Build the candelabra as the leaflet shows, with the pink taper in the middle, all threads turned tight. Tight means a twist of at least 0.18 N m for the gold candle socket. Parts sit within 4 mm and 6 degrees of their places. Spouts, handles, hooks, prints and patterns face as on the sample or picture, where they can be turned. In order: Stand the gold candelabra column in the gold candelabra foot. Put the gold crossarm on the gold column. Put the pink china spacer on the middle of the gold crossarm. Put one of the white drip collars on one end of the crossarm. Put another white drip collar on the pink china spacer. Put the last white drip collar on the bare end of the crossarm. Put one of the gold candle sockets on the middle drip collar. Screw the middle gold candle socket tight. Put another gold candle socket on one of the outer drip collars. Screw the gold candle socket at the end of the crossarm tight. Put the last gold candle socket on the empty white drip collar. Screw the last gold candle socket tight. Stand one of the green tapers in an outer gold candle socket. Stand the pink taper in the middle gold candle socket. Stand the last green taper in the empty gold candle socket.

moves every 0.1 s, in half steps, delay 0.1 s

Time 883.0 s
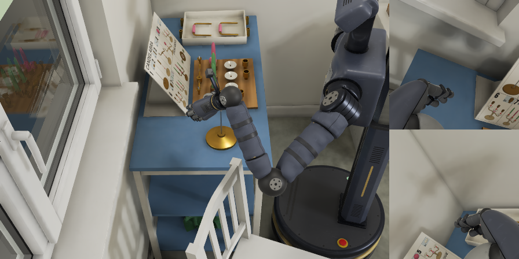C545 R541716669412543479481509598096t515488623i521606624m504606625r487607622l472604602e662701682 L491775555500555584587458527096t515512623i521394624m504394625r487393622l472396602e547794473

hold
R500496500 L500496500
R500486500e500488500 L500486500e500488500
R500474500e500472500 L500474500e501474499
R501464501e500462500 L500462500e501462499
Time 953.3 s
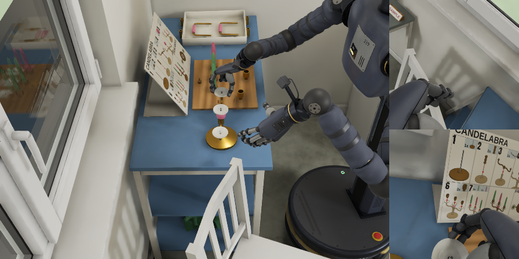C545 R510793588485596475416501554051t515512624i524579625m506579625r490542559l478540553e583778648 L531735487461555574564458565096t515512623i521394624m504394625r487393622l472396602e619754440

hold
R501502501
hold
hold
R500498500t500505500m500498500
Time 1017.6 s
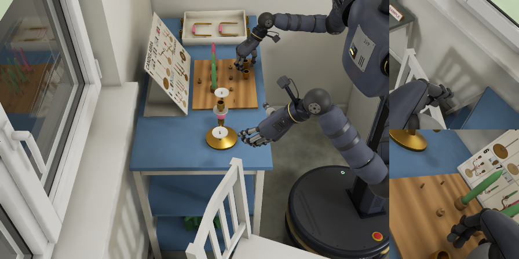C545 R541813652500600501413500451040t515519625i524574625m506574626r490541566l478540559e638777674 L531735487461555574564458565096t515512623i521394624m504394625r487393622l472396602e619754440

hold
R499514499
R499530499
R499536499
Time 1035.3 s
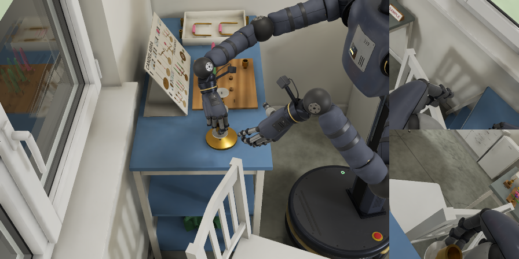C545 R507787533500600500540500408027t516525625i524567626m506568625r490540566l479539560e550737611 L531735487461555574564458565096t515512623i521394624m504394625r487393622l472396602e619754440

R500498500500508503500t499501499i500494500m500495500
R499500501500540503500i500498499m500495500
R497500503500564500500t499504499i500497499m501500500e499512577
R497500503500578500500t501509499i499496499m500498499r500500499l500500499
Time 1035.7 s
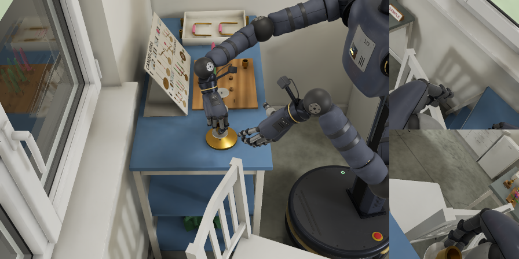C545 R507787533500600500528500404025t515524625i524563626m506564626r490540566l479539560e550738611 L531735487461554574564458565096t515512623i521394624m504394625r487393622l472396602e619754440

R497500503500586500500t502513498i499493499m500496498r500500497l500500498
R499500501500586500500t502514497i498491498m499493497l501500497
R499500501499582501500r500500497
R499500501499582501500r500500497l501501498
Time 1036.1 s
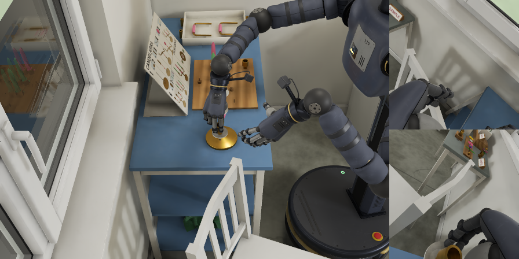C545 R507787533500600501467501405023t515527625i524564626m506565625r490540563l479539557e550738626 L532735487461554574564458565096t515512623i521394624m504394625r487393622l472396602e619754440

R499500501499584499500i498491497r500500497l500500498
R499500501499586499500r500500497l500500498
R500500500500592500500r500500497l500500498
R500500500500602500500
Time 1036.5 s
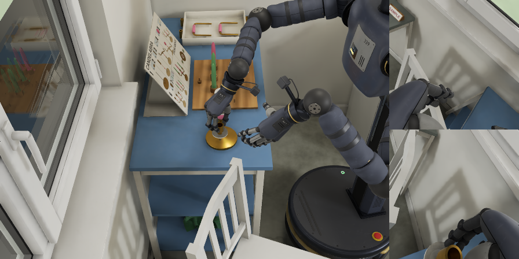C545 R507787533500600500423500436023t515527625i524564626m506565625r490540560l479540555e550737626 L531735487461554574564458565096t515512623i521394624m504394625r487393622l472396602e619754440

R501500501500608500500t502512497r500501498l500501498
R501500501500610500500t502511498m500494498
R501500501501602499500t501505499i499496499m500497499e510504404
R501500501501588499500t499500500i500501500m500501500r500499501l500499501
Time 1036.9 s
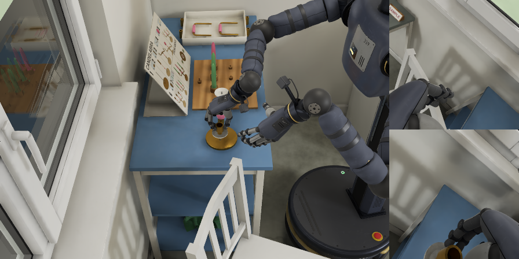C545 R506787533500600499402500519023t515526625i524564626m506565625r491541558l479541553e551741611 L531735487461555574564458565096t515512623i521394624m504394625r487393622l472396602e619754440

R503500500503558500500t500498500i500502500m500502500
Rt500497500i500503500m500503500
R503500503500504500500t500496500i500503500m500503500
Rt500496500i499508500m500506500r500500502l500500502
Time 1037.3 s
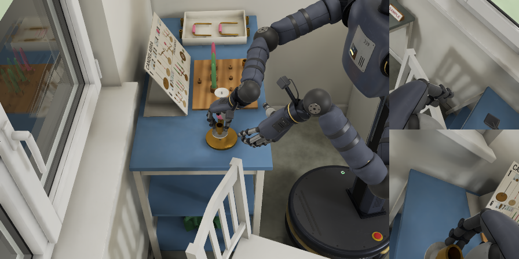C545 R507787533500600500414500551029t515524625i524567626m506568626r491540559l478540554e553741598 L531735486461554574564458565096t515512623i521394624m504394625r487393622l472396602e619754440

Ri499506499m500504499r500500503
Rt500499499i500503499m500502499r500500503
Rl500500502
R499500499500480500500i500499500m501500501r500500502
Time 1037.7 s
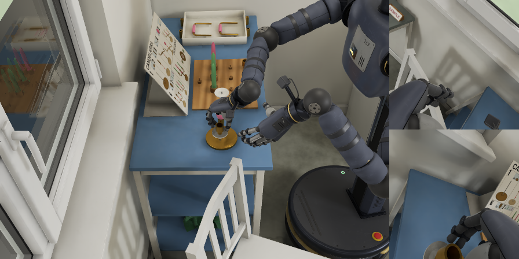C545 R507787534500600500414500551037t515521625i523573625m506572625r491540561l478540555e553741598 L531735487461555574564458565096t515512623i521394624m504394625r487393622l472396602e619754440

R500498500500454500500
R500498503500426500500r500500502l500500502e486494573
R500500503500404500500r499501503l501499503
R499500501500394500500
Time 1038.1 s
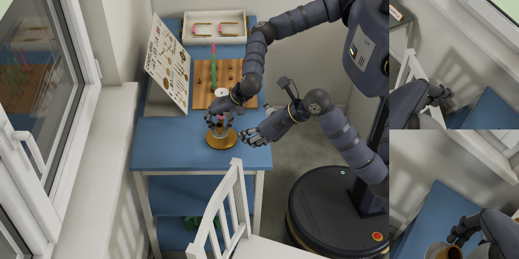C545 R507787533500600501401500512036t515521624i524572625m507572626r491540564l478540558e551740607 L531735487461554574564458565096t515512623i521394624m504394625r487393622l472396602e619754440

R500500500499392499500e495488587
R500498500499396499500
R500498500497404500500e497478548
R500498500497412500500
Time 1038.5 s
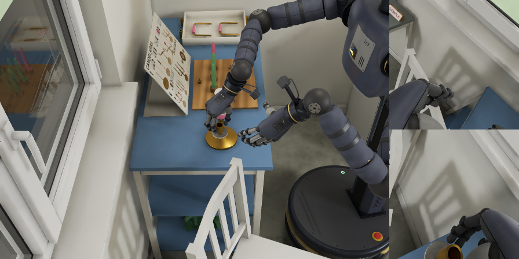C545 R507787533500600501421501438036t515521624i523572625m507572626r490540566l479539560e550738624 L531735487461555574564458565096t515512623i521394624m504394625r487393622l472396602e619754440

R497498500497418500500
R497498500499422499500
R497500500500422500500
R500500500500418500500
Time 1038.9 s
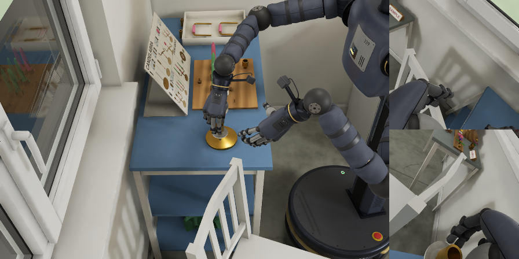C545 R507787534500600501464501407036t515521624i523572625m507572626r490540566l479539560e549736627 L531735487461555574564458565096t515512623i521394624m504394625r487393622l472396602e619754440

R501500499500416500500t500501501i500497500m500497500
R501500499499416501500t500504501i500495500m500494500
R500500500499420501500i500495500
R500498500500446500500t500506500i500495500m500494500
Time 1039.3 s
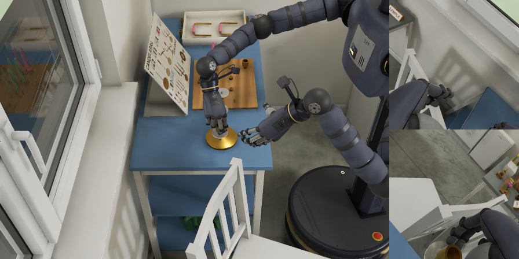C545 R507787533500600500532500405030t515523625i523568625m507568626r490540566l479539560e549738615 L531735487461555574564458565096t515512623i521394624m504394625r487393622l472396602e619754440

R501498499500480500500t500507500i500495500m500494500
R500500503501518501500t500502499i500495500m500494499
R500500503501548501500t500504499i500499500m500498499e495508565
R499500504500570500500t501509498i500498499m499497498r500500499l500500499
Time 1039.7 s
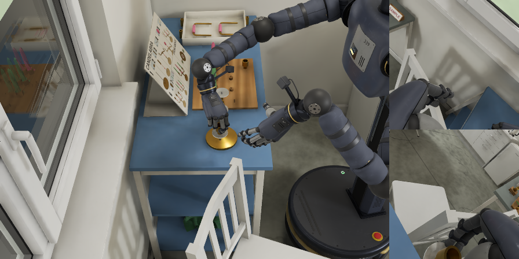C545 R507787533500600501537501407025t514524625i524564626m507564626r490540566l479539560e550736608 L531735486461554574564458565096t515512623i521394624m504394625r487393622l472396602e619754440

R497500503500580500500t502514497i499496498m499494497r500500497l500500498
R499500501499584501500t502515497i499494498m499492497l501500497
R501500501499582501500i499493498r500500497
R501498501497578500500t502513497r500500497l501501497
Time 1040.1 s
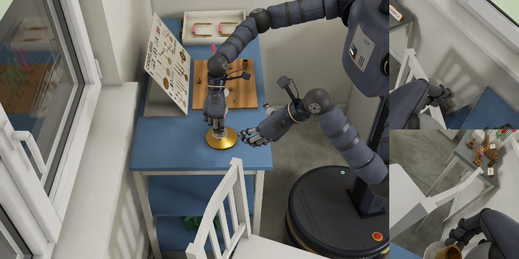C545 R507787533500600501487501401023t515527625i524565625m506565626r490540564l479539558e549737624 L531735487461555574564458565096t515512623i521394624m504394625r487393622l472396602e619754440

R500500500499580499500m500492497
R500500500500582500500r500500497l500500498
R501498499500584500500r500501497l500500498
R501500499500594500500
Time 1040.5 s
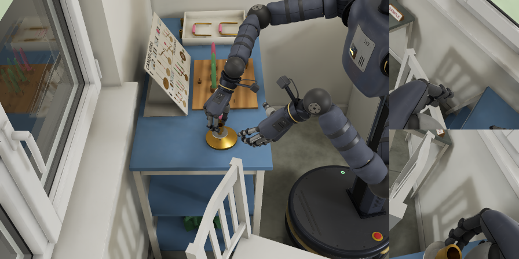C545 R507787534500600501428501431023t515527625i524565625m506565626r490540560l479539555e549735628 L531735487461555574564458565096t515512623i521394624m504394625r487393622l472396602e619754440

R501500499500604500500r500501497l500501498
R501500499500610500500
R501500499500610500500t502511498i499494499m500493498e506504406
R501498499501600499500t501505499i499498499m500497499r500500501
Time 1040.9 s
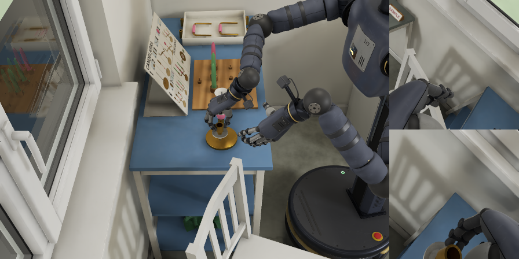C545 R507787534500600500400500501023t515527625i524565625m506565626r490541557l478540552e549738615 L531735487461555574564458565096t515512623i521394624m504394625r487393622l472396602e619754440

R501498499501586499500t500499500i500501500m500501500l500499501
R501500499501556499500t500499500i500502500m500502500
R501500499t501497500i500503500m500503500
R500500500501482499500t501496500i500504500m500503500
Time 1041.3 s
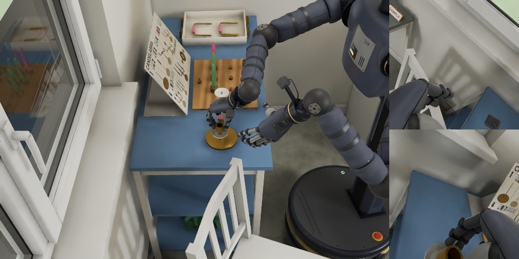C545 R506787533500600500414500550027t514525625i524566625m506567626r490541558l478540553e552738599 L531735486461555574564458565096t515512623i521394624m504394625r487393622l472396602e619754440

R501500501500450500500t501496500i500505500m500506499r500500502l501500502
R500500503500424500500r500498503l500500503e486494576
R500500503500404500500m500502499r500498504l500500503
R500500500500392500500r500498503
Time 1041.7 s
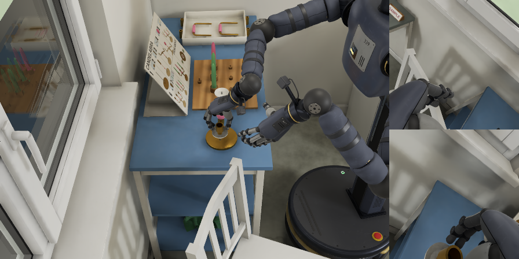C545 R506787533500600500402500519036t515521625i524571625m506572625r490541560l478539555e550738607 L531735487461554574564458565096t515512623i521394624m504394625r487393622l472396602e619754440

R500500500500390500500t500500499r500500502l501500502e497488585
R500498500499398499500r500500502
R500498500499410499500t500501500l500500502e499478547
R500500500499416499500r500500502l500500502
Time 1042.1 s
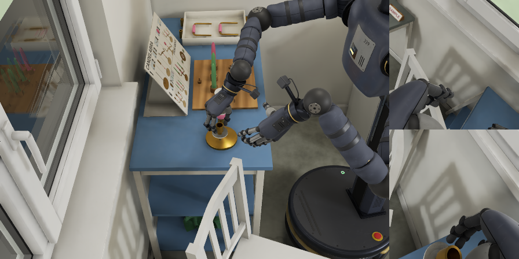C545 R507787533500600501422501437036t515521624i524572625m506572625r490539564l479539558e549736624 L531735487461555574564458565096t515512623i521394624m504394625r487393622l472396602e619754440

R497498500497420500500r500501501
R497498500497422500500r500501501
R499500501500422500500r500501501
R500500500500420500500
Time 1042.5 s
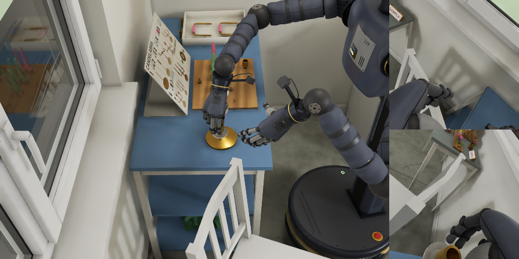C545 R506787533500600501471501404035t515522625i524572625m506572625r490540565l478539559e549734627 L531735487461555574564458565096t515512623i521394624m504394625r487393622l472396602e619754440

R501500499500418500500t500503500i500498500m500499500
R501500499500418500500t500506500i500495500m500496500
R500500500500420500500t500506500i500495500m500496500
R500500500499444501500t500502500i500495500m500496500
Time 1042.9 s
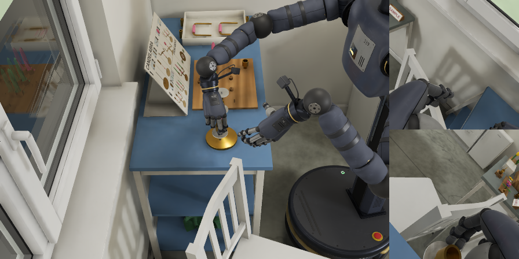C545 R507787533500600500530500405029t515525625i524569625m506570625r490540566l478539559e549737615 L531735487461555574564458565096t515512623i521394624m504394625r487393622l472396602e619754440

R501498499499476501500t500500499i500495500m500496500
R500500500501514501500i500494500m500496500
R499500501501546501500i499499499m500496500e495506560
R499500504501568501500t500501500i499500500m500496501
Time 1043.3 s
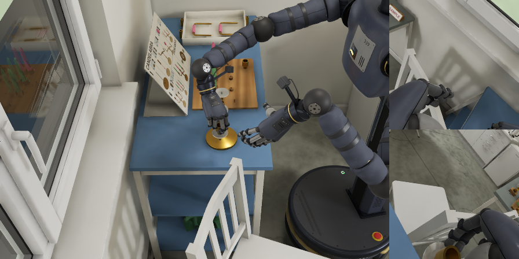C545 R507787533500600500537500407026t515523624i525564626m506565625r490540566l478539559e549736608 L531735486461554574564458565096t515512623i521394624m504394625r487393622l472396602e619754440

R500500503500578500500m500496500
R499500501499582501500t500503499i500497499m500499499e498488565
R499500501499580501500t501507499i499495499m500497498r500500499l500500499
R501500501497576500500t501512497i499494498m500496497r500500497l501500497e501492533
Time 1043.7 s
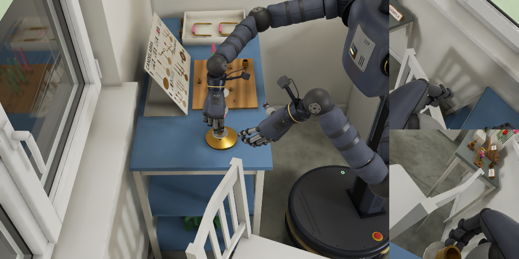C545 R506787533500600501481501402025t515524624i524564626m506564626r490540566l478539559e549735624 L531735487461554574564458565096t515512623i521394624m504394625r487393622l472396602e619754440

R500498500499576499500m500495498e505514512
R500498500500580500500t502512498i499493498m500494498r500500497l501501497
R501498499500584500500t503511498r500500497l501500498
R501498499500592500500r500500497l500500498
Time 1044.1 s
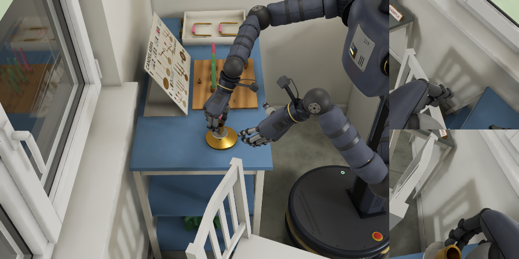C545 R506787533500600501430501429023t514526624i524564625m507564625r490540562l479540556e549736627 L531735487461555574564458565096t515512623i521394624m504394625r487393622l472396602e619754440

R501498499500602500500r500500497l500500498
R501498499500608500500
R501498499500610500500r500500498l500500498e504508405
R503498497500604500500t501505499i500497499m500497499r500500499l500500499
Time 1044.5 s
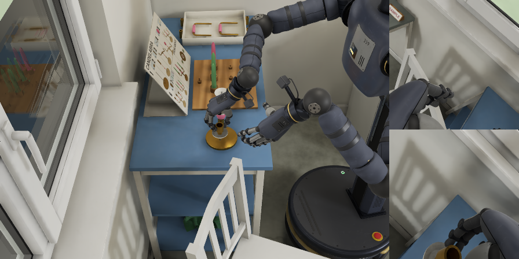C545 R506787534501600500400501496023t514526624i524564625m507564625r491540559l479540554e550739616 L531735487461555574564458565096t515512623i521394624m504394625r487393622l472396602e619754440

R503498497503590500500t501500500i500501500m500501500r500500501l500500501
R503498497501562499500t501499500i500502500m500502500
R503500497501528499500t501497500i500503500m500503500
Rt500496500i500504500m500503499
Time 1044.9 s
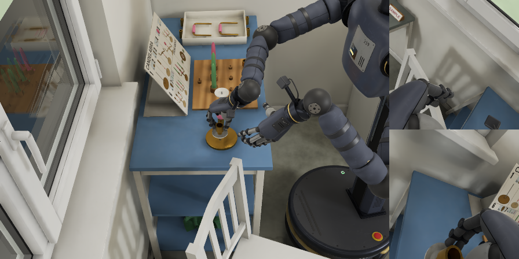C545 R506787533500600500413500550027t514525624i524566625m507567626r491540560l479540554e552740599 L531735486461555574564458565096t515512623i521394624m504394625r487393622l472396602e619754440

R501500501t500496500i500506500m500505499r500500502l500500502
Rt501499500m500505499l501499502
Rt501500500m500503500r500500502l501499503
R500500500500494500500r500500502
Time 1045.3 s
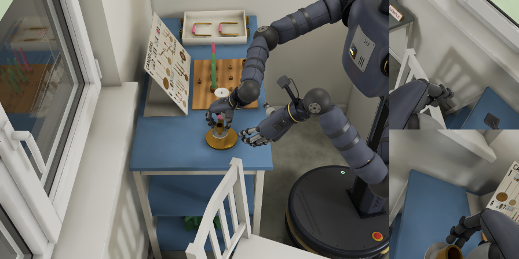C545 R507787533501600500414500551036t514521624i524571625m507572625r491540562l479539556e552740598 L531735487461555574564458565096t515512623i521394624m504394625r487393622l472396602e619754440

R500500500500470500500l500500502e492494530
R499500501500442500500m500499500r500500502l500500502
R499498504500418500500
R500500503500400500500r499500502e489494594
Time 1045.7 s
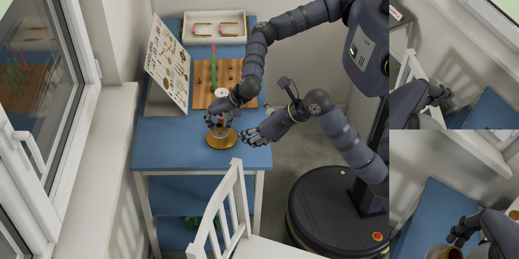C545 R506787533500600501403500523036t515521624i524572625m507572625r491540564l479539559e551739604 L531735486461554574564458565096t515512623i521394624m504394625r487393622l472396602e619754440

R501500501499392499500l500500501
R501500501499392499500e498488581
R501500499499400499500
R500498500499408501500e498478541
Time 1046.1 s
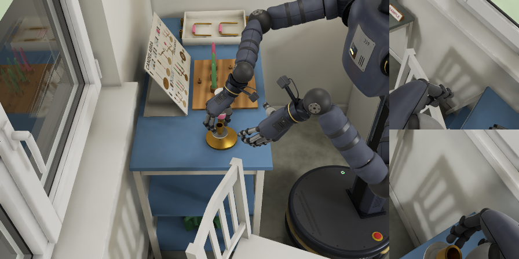C545 R507787533501600501411501455035t515521624i524572625m507572625r490540566l479539560e549737622 L531735487461555574564458565096t515512623i521394624m504394625r487393622l472396602e619754440

R499498499497414500500
R497498500499420499500
R499500501499422499500
R500500500500422500500
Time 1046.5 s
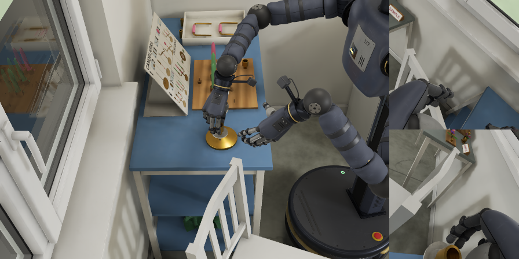C545 R506787533500600501463501407035t515521624i524572625m507572625r490540566l479539560e549735627 L531735487461555574564458565096t515512623i521394624m504394625r487393622l472396602e619754440

R501500499500420500500
R501500499500418500500t500505500i500495500m500496500
R500500500499418501500
R501500499499428501500i500495500m500496500
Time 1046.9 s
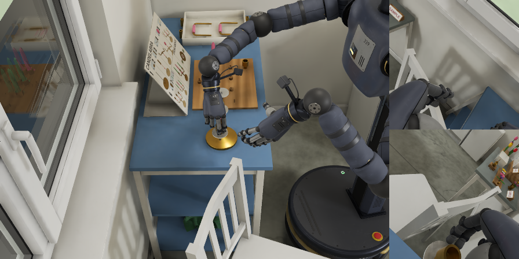C545 R506787533500600501514501401034t515522624i524571625m507571625r490540566l479539560e549737617 L531735487461555574564458565096t515512623i521394624m504394625r487393622l472396602e619754440

R501498499500456500500t500504500i500494500m500496500
R500498500500490500500t500499500i500495500m500496500
R499500501501528501500i500494500m500496500
R499500501501556501500i499500499m500496500e496508574
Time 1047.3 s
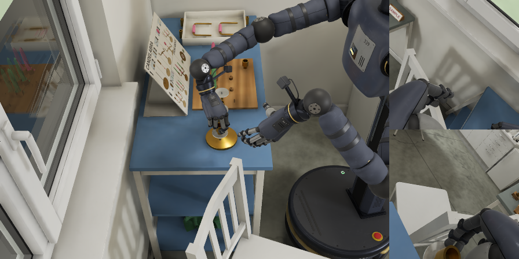C545 R507787533500600500546500411026t515524625i524564626m507566625r490540566l479539560e550735606 L531735486461554574564458565096t515512623i521394624m504394625r487393622l472396602e619754440

R497500503500572500500m500496500
R497500503499582501500t501504499i499496499m500500499
R499500501499584501500t501508499i499492499m499498499r500501499l500500499
R501500501500580500500t501512498i499491499m499495498r500500497l501500497
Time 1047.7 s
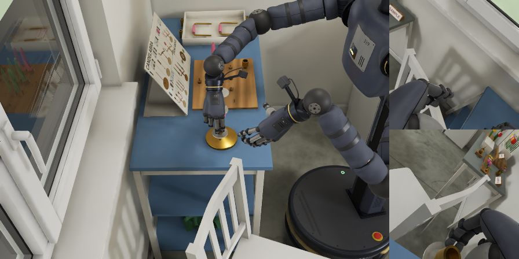C545 R506787533500600501490501401025t515524624i524564625m507564625r490540566l479539560e549737622 L531735487461555574564458565096t515512623i521394624m504394625r487393622l472396602e619754440

R501500501500578500500t502513497i499492498
R501500501500580500500r500500497l501501497
R501500501500580500500m500495498r500500497l501500497
R500500500500584500500t503511498i498492498
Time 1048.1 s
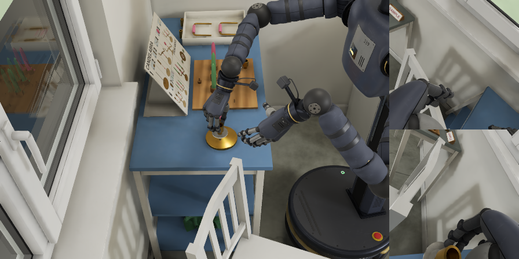C545 R506787533500600501436501423023t513526624i525563626m506564625r490540562l479539556e549733628 L531735487461555574564458565096t515512623i521394624m504394625r487393622l472396602e619754440

R501500499500594500500r500500497l500500498
R501500499500604500500
R501500499500610500500r500501497l500500498
R503500497501608499500t503509498i499494498m500496499e508508403
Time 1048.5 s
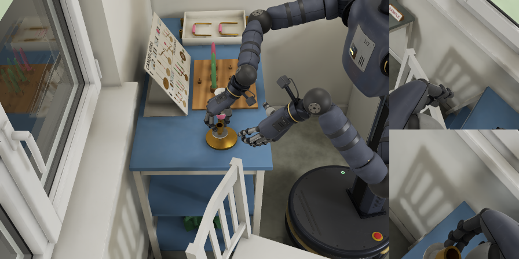C545 R506787533500600500401500484023t513525624i524563626m506563625r490540559l479539554e549735619 L531735487461555574564458565096t515512623i521394624m504394625r487393622l472396602e619754440

R504500498501598499500t501503500i500498500m500499500r500500501l501500500
R504500498503582500500t501500500i500501500m500501500l500500501
R504500498503548500500t501498500i500503500m500502500
R504500498501512499500t501497500i500504500m500503500
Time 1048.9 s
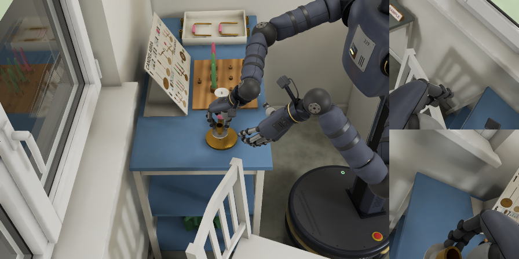C545 R506787533500600499412500548026t513524625i524564626m506565626r490540559l479539554e551737601 L531735487461555574564458565096t515512623i521394624m504394625r487393622l472396602e619754440

R503500500501476499500t500495500i500504500m500503500e493492520
R501500501500446500500t501497500i499508499m500506499r500500502l501500502
R499500501500420500500t501500500i499506499m500506499r500501503l500500503
R499500501501400499500m500503500r500500504l500500503e490494593
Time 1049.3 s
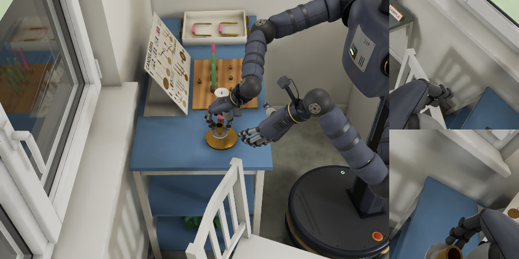C545 R506787533500600500403500525036t514520625i524571626m506571625r490540561l479539555e550737604 L531735487461554574564458565096t515512623i521394624m504394625r487393622l472396602e619754440

R501500501501392499500t501501500r500501503l500500504
R501500501499392499500i500499500r500500502l501500502e498488581
R500500500497400500500r500500502l501500502e498480562
R499498501497410500500
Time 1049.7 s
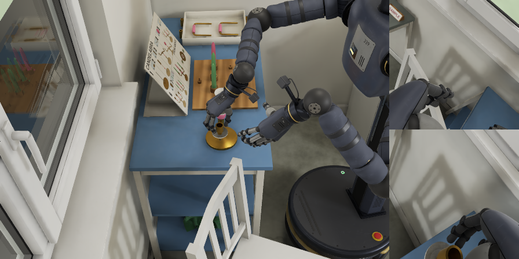C545 R507787533501600501414501449036t515521625i523572625m506573625r490540564l479539559e549735622 L531735487461555574564458565096t515512623i521394624m504394625r487393622l472396602e619754440

R499498501499418499500
R497498500500422500500r500500501
R497498500500424500500
R500500500499424499500
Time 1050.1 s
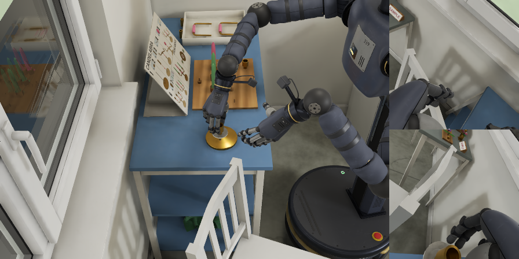C545 R507787533500600501460501409036t515521625i523572625m506573625r490540566l479539560e549733628 L531735487461555574564458565096t515512623i521394624m504394625r487393622l472396602e619754440

R500500500499422499500
R501500499499418501500t500503500i500498500m500497500
R501502499499418501500t500506500i500495500m500495500
R501500499500422500500m500495500
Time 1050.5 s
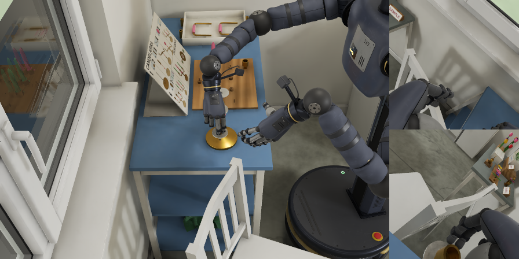C545 R506787533500600500510500400035t515522625i523571625m506572625r490540566l479539560e549736619 L531735487461555574564458565096t515512623i521394624m504394625r487393622l472396602e619754440

R501498499500446500500t500505500i500495500m500495500
Rt500499500i500495500m500495500
R499500501501518501500t500500499i500495500m500495500e496496526
R499500501501550501500i500499500m500495500
